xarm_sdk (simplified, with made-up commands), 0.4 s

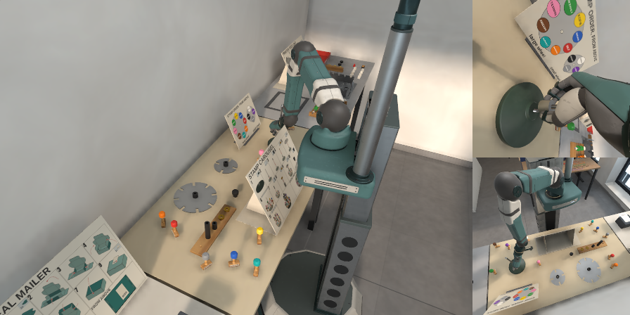R 324 -459 68, -20 -40 -89, 88 -48 2, 22, tips 15 28 124, 24 64 125, 7 65 126. Base. Camera 59 1140 1139, 24 -76 -61, -95 -31 1
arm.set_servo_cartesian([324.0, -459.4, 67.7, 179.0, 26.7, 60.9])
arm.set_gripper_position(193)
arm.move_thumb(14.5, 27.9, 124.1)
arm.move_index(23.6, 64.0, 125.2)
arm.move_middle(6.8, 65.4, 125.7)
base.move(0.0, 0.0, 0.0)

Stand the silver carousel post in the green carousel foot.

arm.set_servo_cartesian([315.3, -461.0, 52.7, 178.5, 26.2, 59.2])
arm.set_gripper_position(58)
arm.move_thumb(16.5, 51.9, 116.1)
arm.move_index(22.5, 52.3, 121.5)
arm.move_middle(6.1, 52.1, 120.4)
